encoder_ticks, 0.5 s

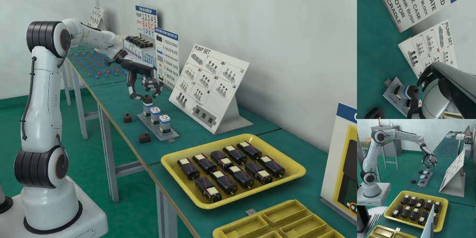R joints -40 19 88 -75 93 30, 584 213 93, -15 -49 -86, 96 -28 -1, 24, tips 23 35 154, 24 98 157, 8 62 104, -14 56 90, -31 56 82. Torso joints 308. Base. Camera -145 -846 585, 59 69 -42, 76 -65 -2
1597,2269,3053,1192,3108,2391,24,23,35,154,24,98,157,8,62,104,-14,56,90,-31,56,82,308,0,0,2048

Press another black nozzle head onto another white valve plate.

1597,2263,3033,1187,3131,2363,24,23,35,154,24,98,157,8,62,105,-14,57,94,-30,55,85,308,0,0,2048
